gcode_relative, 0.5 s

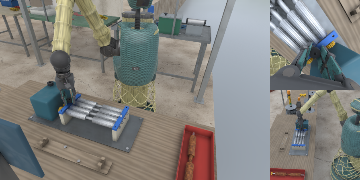R 670 -352 114, 0 0 -100, 24 -97 0, 29. Base. Camera 1387 -12 703, -81 1 -58, -1 100 4

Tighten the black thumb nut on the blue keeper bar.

G91 G1 X-0.4 Y0.0 Z-0.4 A0.0 B-0.1 C10.7 S42.0
